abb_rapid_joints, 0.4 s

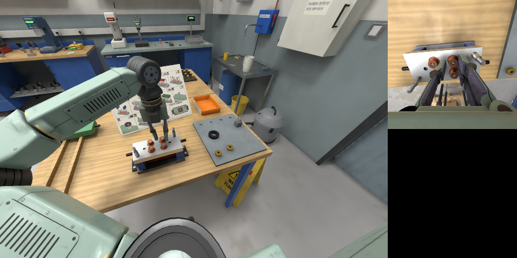R joints -59 106 69 116 66 101 -58, 624 -23 126, 0 -1 -100, -9 -100 1, 27. Torso joints 620. Base. Camera 235 -28 495, 69 -24 -68, -33 -94 0
MoveAbsJ [-58.6,106.0,68.9,115.8,66.1,100.7,-57.5], vmax, fine, tool0;
g_MoveTo 26.9;
Set_torso [619.5];
Set_base [0.0,0.0,0.0];

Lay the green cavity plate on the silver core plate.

MoveAbsJ [-60.7,108.8,65.6,104.8,64.6,107.1,-25.1], vmax, fine, tool0;
g_MoveTo 79.2;
